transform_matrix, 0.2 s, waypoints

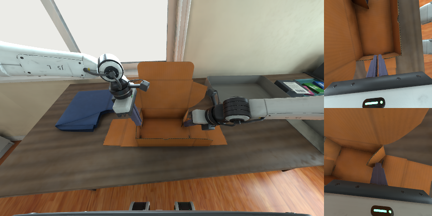R 459 -125 827, 40 34 -85, 14 -94 -31, 0. L 437 106 878, 1 -14 -99, -100 -1 -1, 5. Base. Head 0 47. Camera 148 -1 1277, 68 0 -73, 0 -100 0
right matrix: 0.906 0.145 0.397 0.459 0.002 -0.941 0.339 -0.125 0.423 -0.306 -0.853 0.827; gripper: 0.000
left matrix: 0.011 -1.000 0.007 0.437 -0.990 -0.012 -0.141 0.106 0.141 -0.006 -0.990 0.878; gripper: 0.005
base: 0.000 0.000 0.000
head: -0.001 0.820

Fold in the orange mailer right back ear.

right matrix: 0.907 0.163 0.388 0.491 0.006 -0.927 0.376 -0.089 0.421 -0.338 -0.842 0.825
left matrix: 0.002 -1.000 0.002 0.437 -0.990 -0.002 -0.143 0.106 0.143 -0.001 -0.990 0.870; gripper: 0.009
base: 0.000 0.000 -0.001
head: -0.004 0.817
